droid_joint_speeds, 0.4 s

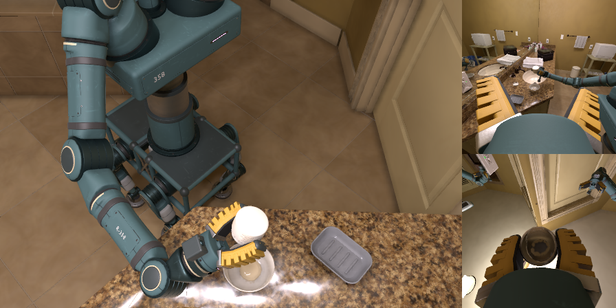R joints 62 117 114 68 158 -68 85, 653 -302 226, 39 74 55, -89 46 0, 49. L joints 21 19 3 100 65 83 51, 541 196 469, 19 -98 -7, -98 -18 -11, 87. Torso joints 215. Camera 834 -550 890, -39 42 -82, 72 70 2

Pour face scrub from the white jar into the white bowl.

[-0.22, -0.56, 0.40, 0.45, -0.16, 0.67, 0.87, 0.55, 0.00, 0.01, 0.00, -0.01, 0.00, 0.00, 0.00, 0.00, 0.000]
